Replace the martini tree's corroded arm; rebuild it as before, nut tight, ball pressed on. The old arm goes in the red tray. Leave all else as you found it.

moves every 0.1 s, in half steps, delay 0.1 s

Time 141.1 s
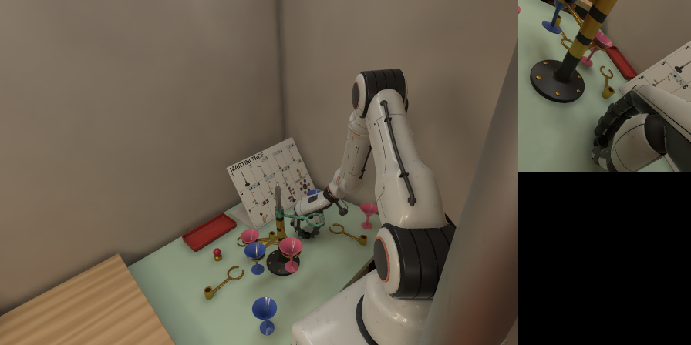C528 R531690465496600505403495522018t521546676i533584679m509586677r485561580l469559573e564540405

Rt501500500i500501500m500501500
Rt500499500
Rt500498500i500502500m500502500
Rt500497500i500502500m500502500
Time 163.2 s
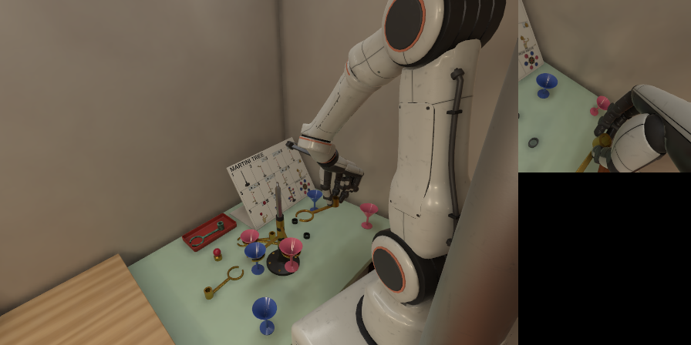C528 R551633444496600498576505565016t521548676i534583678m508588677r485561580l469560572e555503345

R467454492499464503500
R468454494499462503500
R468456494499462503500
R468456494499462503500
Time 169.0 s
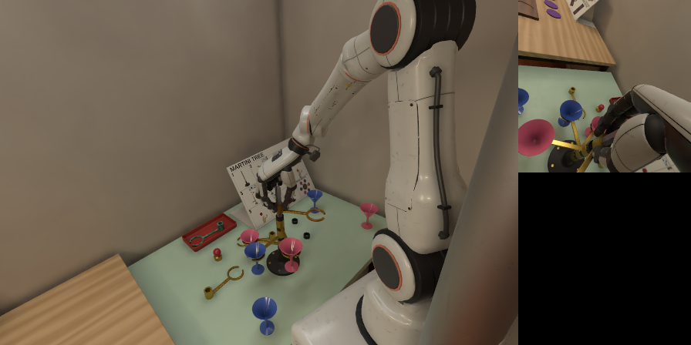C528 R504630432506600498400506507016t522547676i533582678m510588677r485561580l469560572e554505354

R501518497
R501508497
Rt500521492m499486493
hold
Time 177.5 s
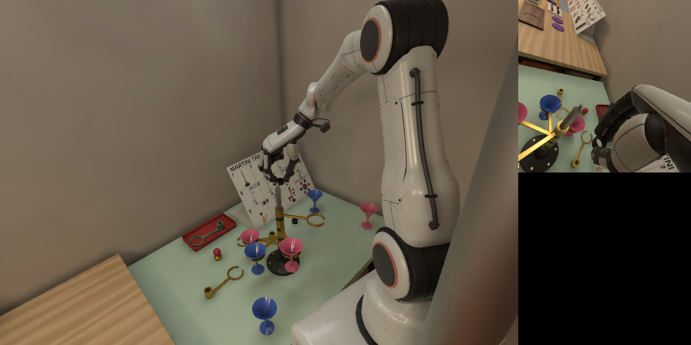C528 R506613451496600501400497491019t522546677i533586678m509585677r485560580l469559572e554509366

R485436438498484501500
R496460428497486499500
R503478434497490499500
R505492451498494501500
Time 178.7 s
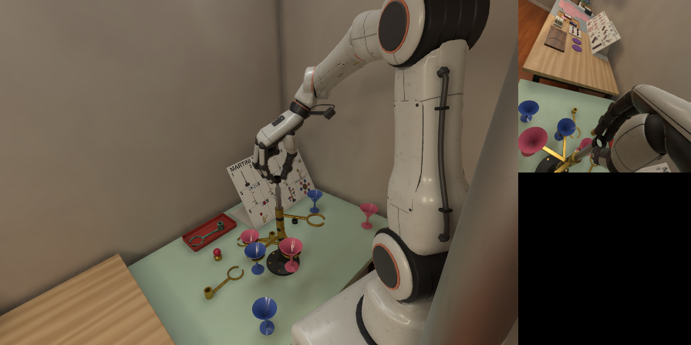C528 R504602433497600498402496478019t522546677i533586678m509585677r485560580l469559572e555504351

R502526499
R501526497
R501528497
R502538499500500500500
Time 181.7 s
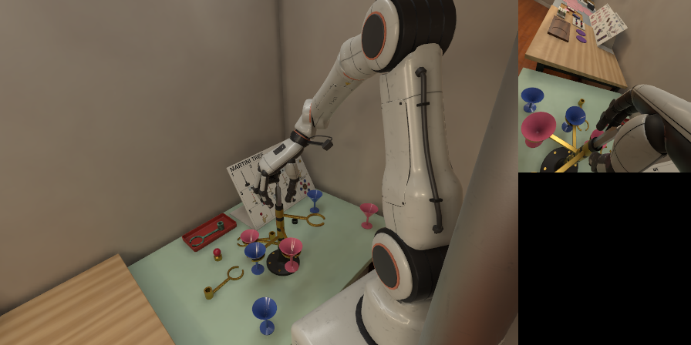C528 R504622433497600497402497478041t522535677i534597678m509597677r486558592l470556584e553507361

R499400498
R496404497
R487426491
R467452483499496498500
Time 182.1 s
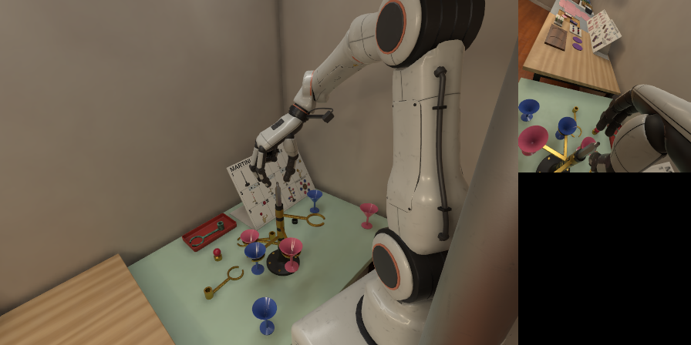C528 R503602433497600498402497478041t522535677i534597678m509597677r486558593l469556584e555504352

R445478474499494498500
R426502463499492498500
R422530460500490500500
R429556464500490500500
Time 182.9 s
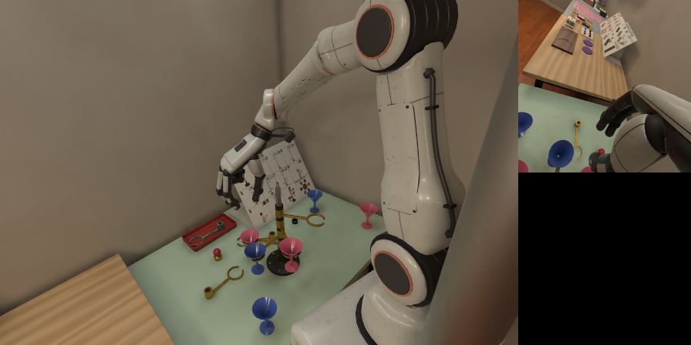C528 R477616420501600498406501467041t522535677i534597678m509597677r486558593l469556584e548505354

R452588475501492502500
R451590473502492504500
R451590473504492503500
R451590473504492500500
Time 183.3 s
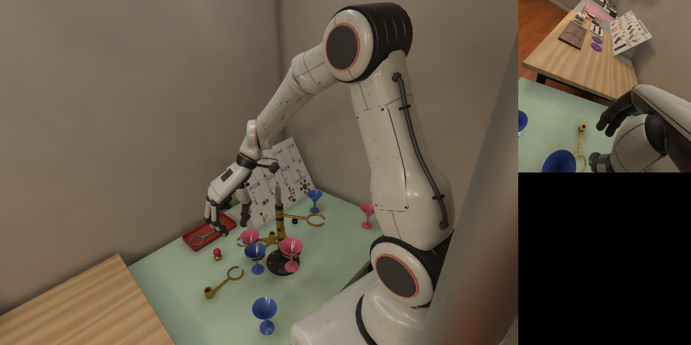C528 R466635414502600499408502460041t522535677i534597678m509597677r486558593l469556584e540509362

R449590474503490501500
R449590474504490503500
R452588475504492503500
R454588474503492501500
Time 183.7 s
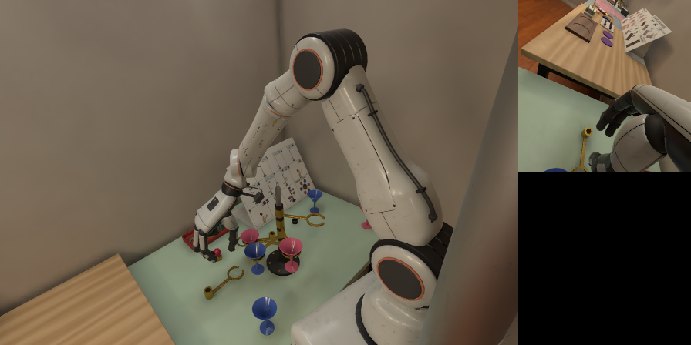C528 R454655409504600500411503454041t522535677i534597678m509597677r486558594l469556584e528517371

R452588475503492501500
R452586475504492503500
R458576478504492503500
R470558484502494504500
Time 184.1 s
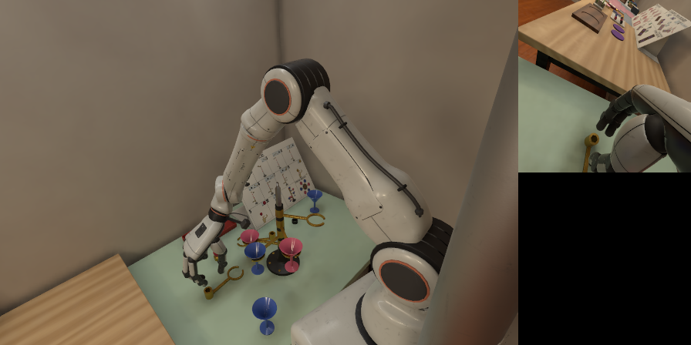C528 R444674403505600502415505448041t522535677i534597678m509597677r486558594l469556584e515528377

R482534491502496504500
hold
R502500499
hold
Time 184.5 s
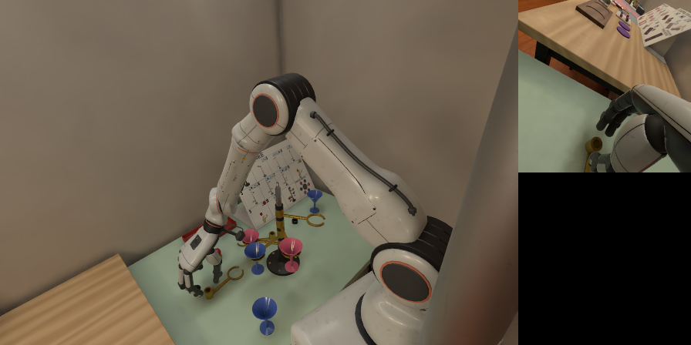C528 R440680401504600502416505446041t522535677i534597678m509597677r486558594l469556584e509534379

hold
hold
hold
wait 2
R504518500500502500500
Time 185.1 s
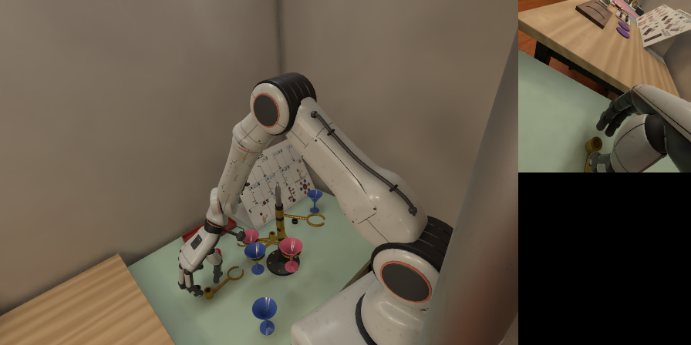C528 R440680401504600503416504446041t522535677i534597678m509597677r486558594l469556584e509533379

R504536500
R502538499
R500526500
R502512499
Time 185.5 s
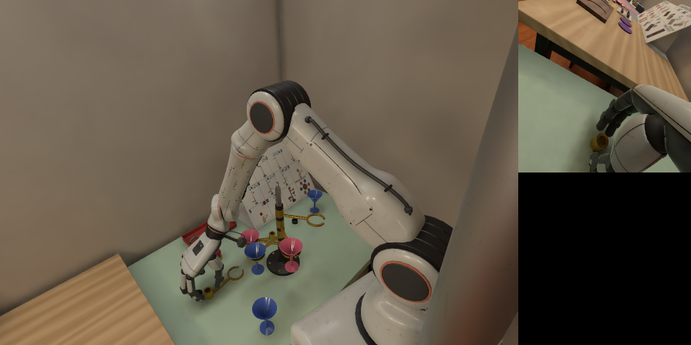C528 R440687402504600502415505447041t522535677i534597678m509597677r486558594l469556584e507537381

hold
R504498498
hold
Rt500503500i500497500m500498500
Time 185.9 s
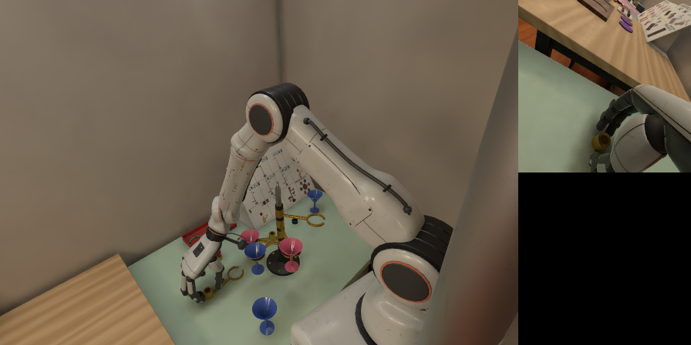C528 R440688401504600502415505447041t522535677i534597678m509597677r486558594l469556584e506538381

Rt500509500i500492500m500492500
Rt500512500i500488500m500489500
Rt499512500i500488500m500489500
Rt500500499i500500499m500501499
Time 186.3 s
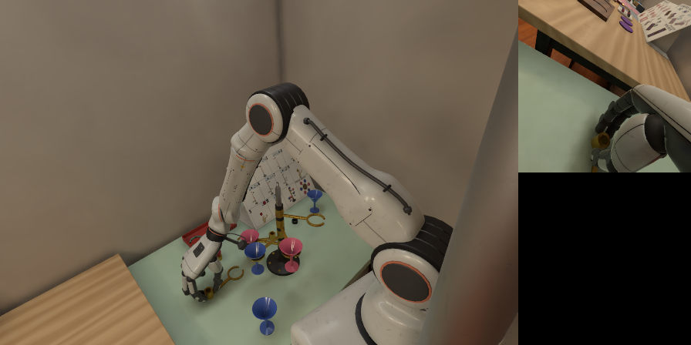C528 R440688401504600503415505447023t522544677i534588678m509589678r486558594l469556584e506538381

Rt501506497i499499498m499501498r500500497l501500498
Rt502515494i498496497m499498497r500500496l501501496
Rt502518494i498493497m499493497r500500496
R502494499t501508497i499494498m500497499r500500496l501501496
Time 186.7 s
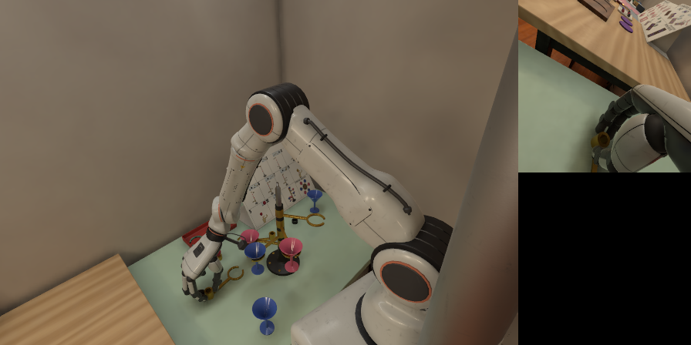C528 R440688401504600503415505447020t521548675i533589677m508588676r486558590l470556581e506538381

R502478499t502510497i499491498m500496499r500500496l501501497
R502458499t502511497r500501496l501501497
R501428502t502513497i499491498m500495499r500501496l500501497
R500406500t502515496i498490497r500501496l500501497
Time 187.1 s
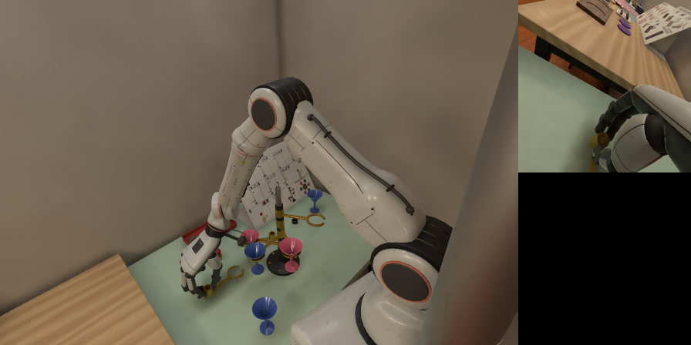C528 R440682401503600503415504447019t521547675i534589678m508587676r486558586l470558577e508536380

R502392499499502498500t502517495i498489497m500495498r500501496l500501497
R502390499t503519494i498488496m500494497r500501496l500501497
R502390499t503520494i498486496m500492497l500501497
R502392499499502498500r499502498
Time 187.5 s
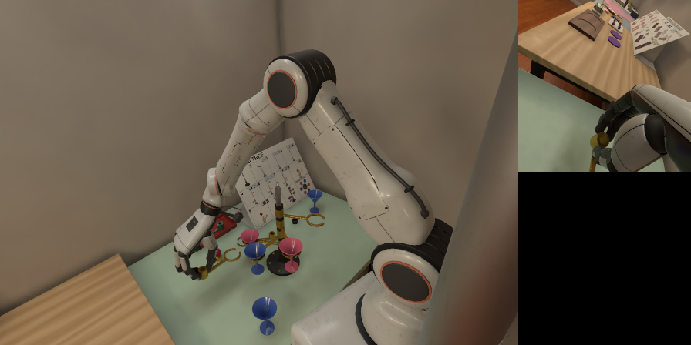C528 R440660401503600503415504448018t521548675i534589678m508586676r486559581l469559573e516524372

R502392499
R502390499
R502388499499502498500
R502390499
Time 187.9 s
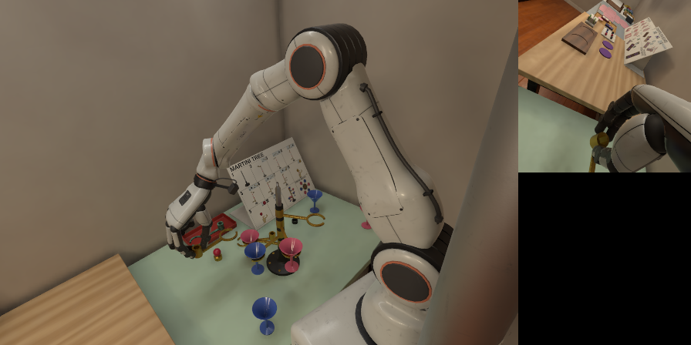C528 R440637401503600503414504449018t521548676i534588678m508585676r486560580l469560572e525515363

R502390499
R503390501501502497500
R510392502
R520392508
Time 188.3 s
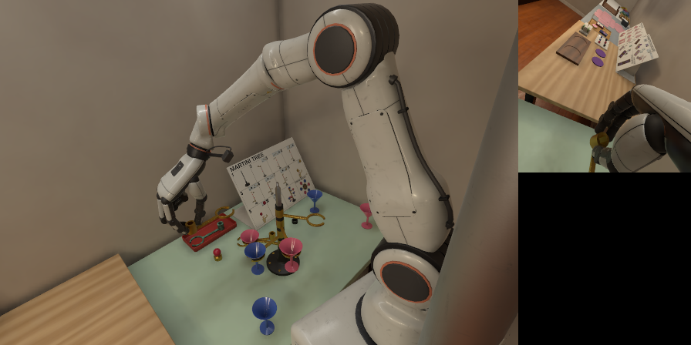C528 R441614401504600504414505450018t521548676i534588678m508585676r485561580l469560572e533509356

R537402517499502498500
R558416527
R576438536499502498500
R590458543499502498500
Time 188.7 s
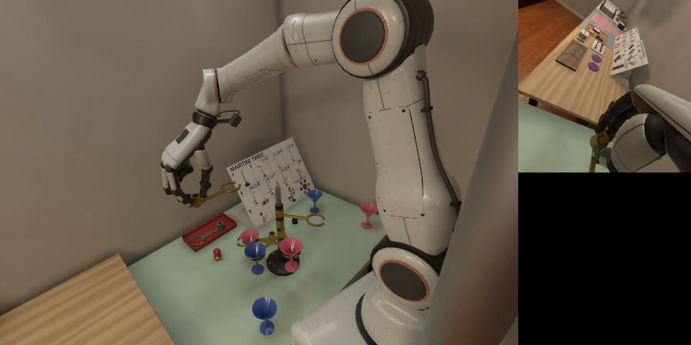C528 R450595406504600504413505451018t521548676i534588678m508585676r485561580l469560572e541506351

R596478546499502498500
R599492547
R599502547500502496500
R598506545
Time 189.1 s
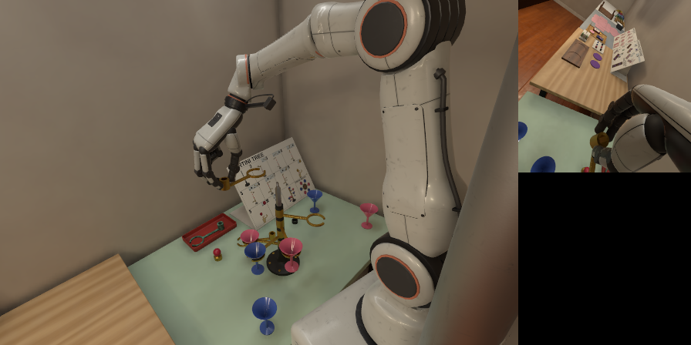C528 R470591416503600504412504452018t521548676i534588678m508585676r485561580l469560572e548504349

R596510546500502496500
R596514546
R596520546
R593524543500502496500
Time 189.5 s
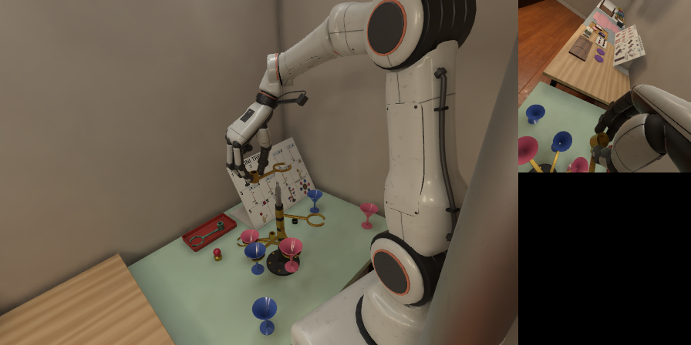C528 R490594426503600504412505453018t521548676i534588678m508585676r485561580l469560572e551504350

R572522533
R549516523
R525508510501500497500
hold
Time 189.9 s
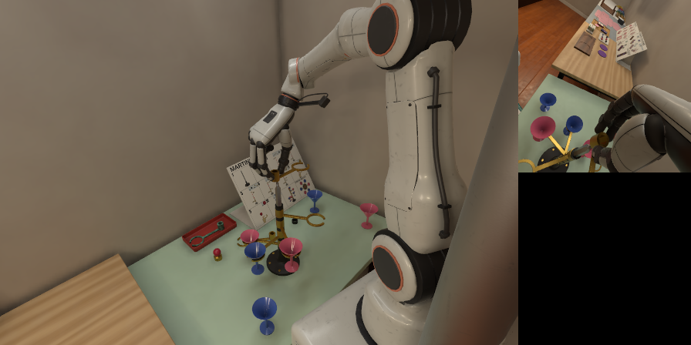C528 R504598433504600503411505454018t521548676i534588678m508585676r485561580l469560572e553505354

R502498499
hold
R502500499503500496500
R502508495507502496500
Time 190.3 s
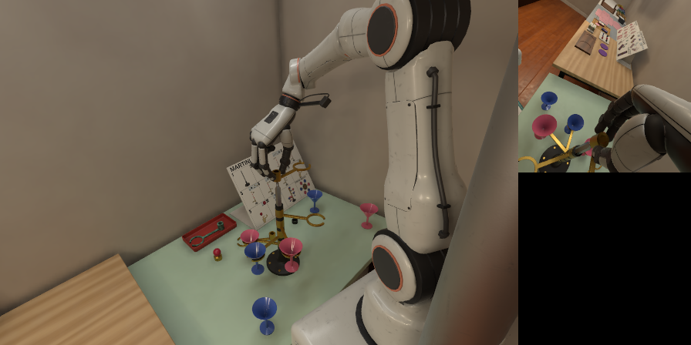C528 R504598433505600504411506454018t521548676i534588678m508585676r485561580l469560572e553505355

R503518492510502497500
R504526494508500498500
R501528497
R502528499
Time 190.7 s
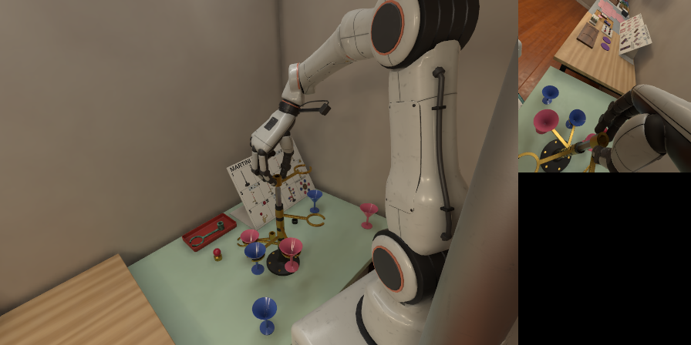C528 R504603433507599509411510455018t521548676i534588678m508585676r485561580l469560572e553504352

R502532499t504519494r500501499
R502544499
R502554499
R502550499
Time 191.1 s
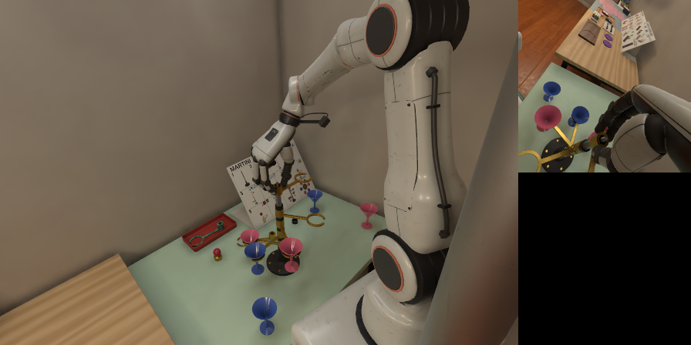C528 R504612433507599509411510455018t522548676i534588678m508585676r486561579l469560572e553505355

R504540498
R503530496
R501520497
R502510499
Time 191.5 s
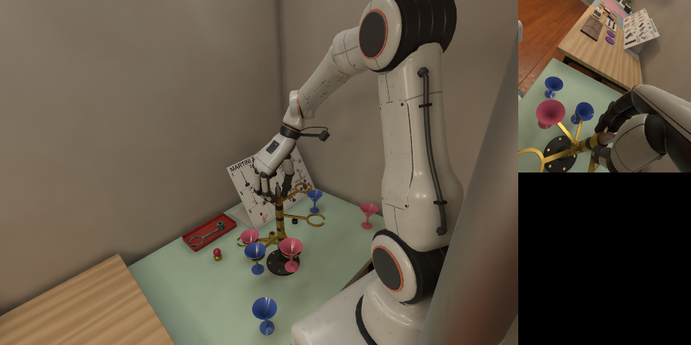C528 R504621433507599509411510455018t522548676i534588678m508585676r486561579l469560572e551506359

hold
hold
Rt501510497i499493498m500496498
Rt501500500i500499500m500499500
Rt500499500i500501500m500501500
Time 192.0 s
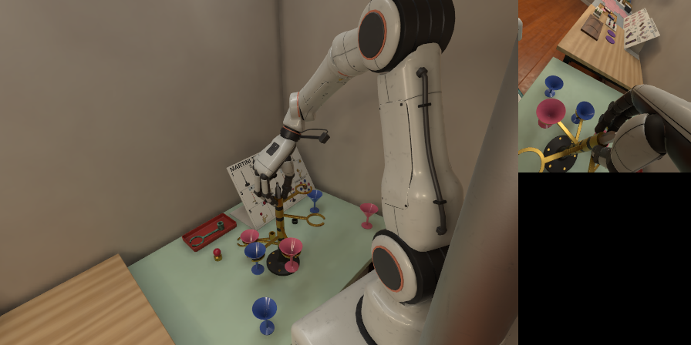C528 R504622433507599509411510455018t522547676i534588678m508585676r486561579l469560572e551506359

Rt500499500i500502500m500502500
Rt500498500i500502500m500503500
Rt500498500i500502500m500503500
R501500497t500492500i499507500m500509501r500498505l501498505
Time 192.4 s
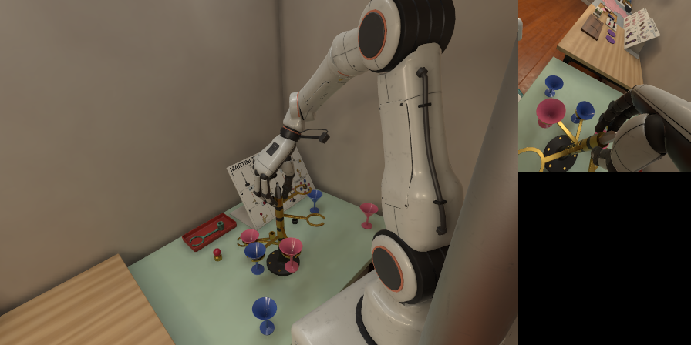C528 R504622433507599509411510455023t522545676i534591678m508587676r486561579l469560572e551506359

Rl500498504
Rt499494501i499504500r500497510l501497508
Rm500502501r500499506l500499505
R502484499r500500505l500500505
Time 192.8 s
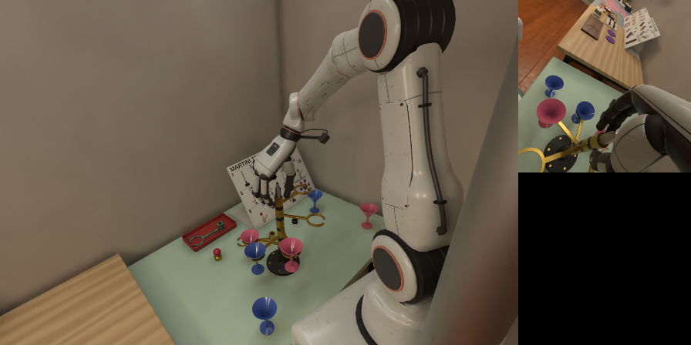C528 R504622433507599509411510455038t522537676i533597678m508596677r486559585l469557577e551506359

R502460499t500499500m500501501r500500503l500500502
R502432499r500499504l501500502
R502412499r500500503l501500502
R501416502498502501500r500499502l501500502
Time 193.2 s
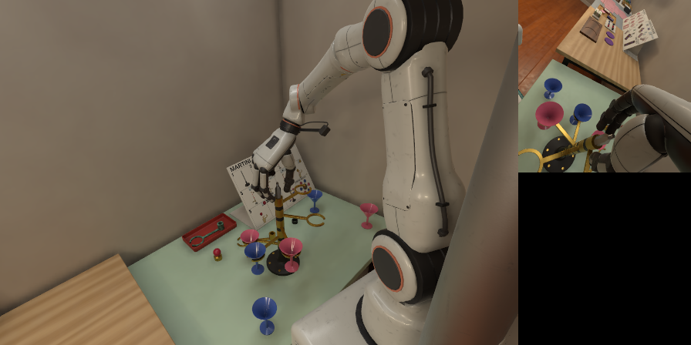C528 R504614433507599510411510455040t521536677i533597678m509597678r486558592l469556582e552505356

R502438508498504501500l500499502
R503474523498506501500
R502508537498508501500
R503540552496512502500l501500500
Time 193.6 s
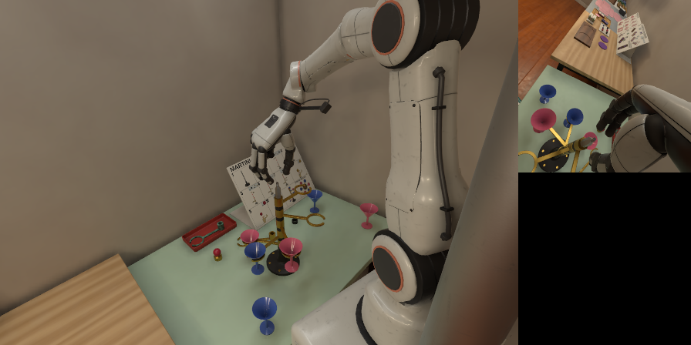C528 R504601435506599509410509458040t521536677i533597678m509597678r486557594l469556584e553505353

R504560567497516504500
R504572576499520503500
R505574578499520503500
R506572575502518504500
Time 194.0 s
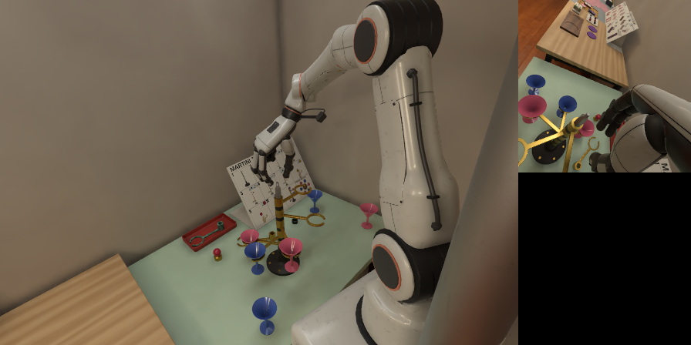C528 R505612449505600505406507468040t521536677i533597678m509597678r486557594l470556584e551510367

R509576576503520505500
R512578570503520505500
R514580564502520504500
R518584560502520504500
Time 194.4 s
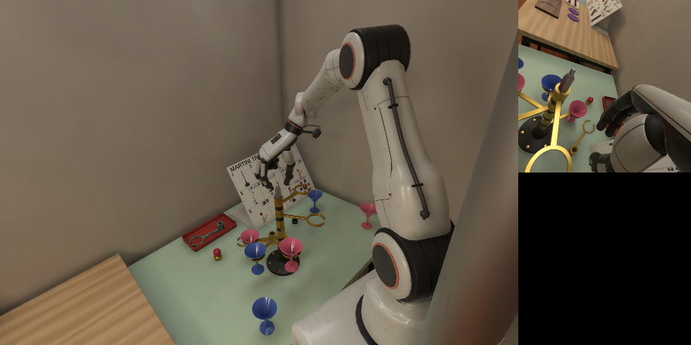C528 R505629465503600502402504482040t521536677i533597678m509597678r486557594l470556584e550519384

R521586556504520504500
R526592552504520504500
R528594544503520505500
R531592536503520505500
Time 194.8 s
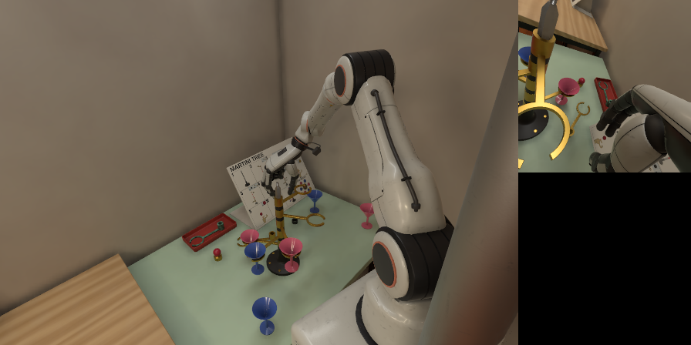C528 R509648478501600501400501497040t521536677i533597678m509597678r486557594l470556584e552530397

R536596531504522503500
R536596527504520503500
R537594524503520505500
R534582519502518504500
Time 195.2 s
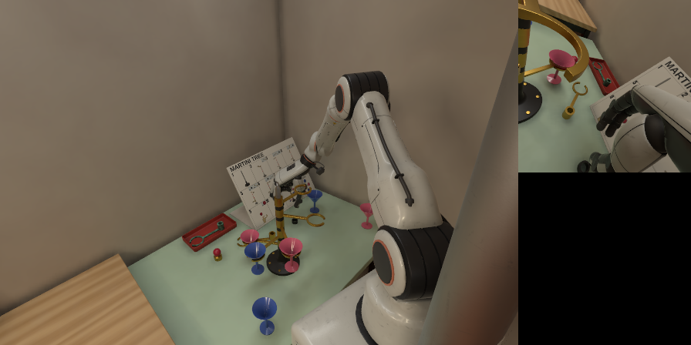C528 R516669486498600500401498512040t521536677i533597678m509597678r486557594l470556584e555542406

R526562512504512503500
R515536508505508502500
R507514501
hold
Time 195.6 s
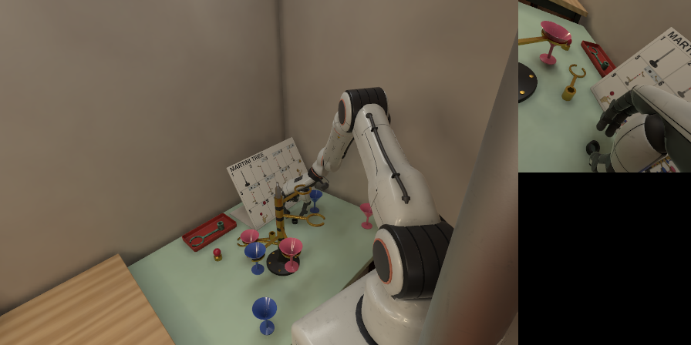C528 R521683490495600500402496522040t521536677i533597678m509597678r486557594l470556584e558551412

hold
hold
hold
hold
R499498498
